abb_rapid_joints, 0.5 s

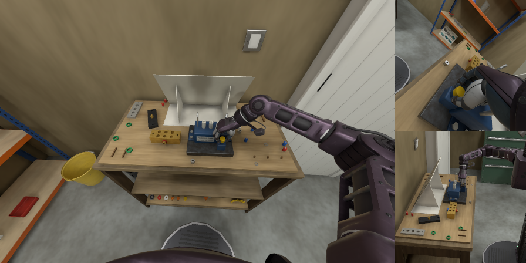R joints 78 43 -84 97 108 -62 -47, 470 -63 101, 0 1 -100, -6 100 1, 16, tips 12 25 104, 20 53 105, 5 54 104, -9 36 47, -18 35 43. Torso joints 659. Base. Head 6 49. Camera 126 6 538, 65 7 -75, 11 -99 0
MoveAbsJ [78.5,43.0,-83.8,96.7,107.8,-61.6,-46.8], vmax, fine, tool0;
g_MoveTo 15.8;
Set_thumb [12.2,25.0,104.0];
Set_index [20.0,52.7,104.6];
Set_middle [5.4,54.2,104.3];
Set_ring [-8.6,35.7,47.2];
Set_little [-18.3,35.0,42.9];
Set_torso [659.3];
Set_base [0.0,0.0,0.0];
Set_head [6.1,48.9];

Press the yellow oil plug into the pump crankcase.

MoveAbsJ [78.6,43.0,-83.6,96.7,107.9,-62.3,-46.5], vmax, fine, tool0;
g_MoveTo 0.9;
Set_thumb [13.8,44.0,97.9];
Set_index [18.5,43.8,101.8];
Set_middle [5.0,45.1,101.0];
Set_ring [-8.7,35.9,47.1];
Set_little [-17.8,34.2,43.7];
Set_torso [658.4];
